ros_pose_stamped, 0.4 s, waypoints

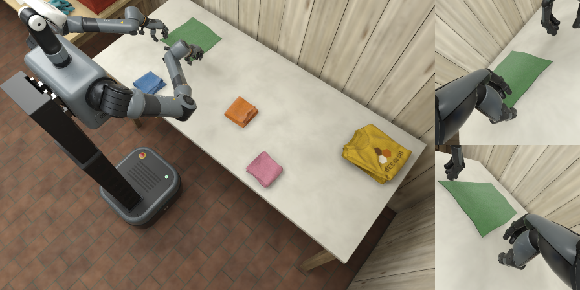R 617 -11 891, 0 1 -100, 97 25 0, 31, tips 17 23 123, 26 71 125, 6 70 124, -15 71 121. L 617 239 890, 1 -1 -100, -94 35 -1, 32, tips 17 -23 124, 26 -70 125, 6 -71 125, -15 -71 121. Base. Camera -128 -928 2230, 30 32 -90, 66 -75 -4
right_pose: {position: {x: 0.6170, y: -0.0109, z: 0.8906}, orientation: {x: -0.613, y: -0.790, z: -0.001, w: 0.004}}
right_gripper: {position: 0.0312}
right_thumb: {thumb_x: 0.0169, thumb_y: 0.0228, thumb_z: 0.1234}
right_index: {index_x: 0.0257, index_y: 0.0706, index_z: 0.1250}
right_middle: {middle_x: 0.0056, middle_y: 0.0704, middle_z: 0.1245}
right_ring: {ring_x: -0.0147, ring_y: 0.0709, ring_z: 0.1206}
left_pose: {position: {x: 0.6171, y: 0.2387, z: 0.8900}, orientation: {x: -0.568, y: 0.823, z: -0.005, w: 0.001}}
left_gripper: {position: 0.0316}
left_thumb: {thumb_x: 0.0169, thumb_y: -0.0225, thumb_z: 0.1239}
left_index: {index_x: 0.0257, index_y: -0.0704, index_z: 0.1248}
left_middle: {middle_x: 0.0056, middle_y: -0.0709, middle_z: 0.1246}
left_ring: {ring_x: -0.0147, ring_y: -0.0708, ring_z: 0.1211}
base: {forward: 0.0000, left: 0.0000, turn_left: 0.000}

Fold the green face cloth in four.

right_pose: {position: {x: 0.6557, y: 0.0667, z: 0.8534}, orientation: {x: -0.617, y: -0.787, z: 0.000, w: 0.004}}
right_gripper: {position: 0.0322}
right_thumb: {thumb_x: 0.0169, thumb_y: 0.0221, thumb_z: 0.1232}
right_index: {index_x: 0.0258, index_y: 0.0705, index_z: 0.1250}
right_middle: {middle_x: 0.0056, middle_y: 0.0712, middle_z: 0.1245}
right_ring: {ring_x: -0.0149, ring_y: 0.0717, ring_z: 0.1207}
left_pose: {position: {x: 0.6709, y: 0.2723, z: 0.8532}, orientation: {x: -0.650, y: 0.760, z: 0.003, w: -0.002}}
left_gripper: {position: 0.0317}
left_thumb: {thumb_x: 0.0169, thumb_y: -0.0226, thumb_z: 0.1239}
left_index: {index_x: 0.0257, index_y: -0.0703, index_z: 0.1248}
left_middle: {middle_x: 0.0056, middle_y: -0.0708, middle_z: 0.1247}
left_ring: {ring_x: -0.0149, ring_y: -0.0713, ring_z: 0.1212}
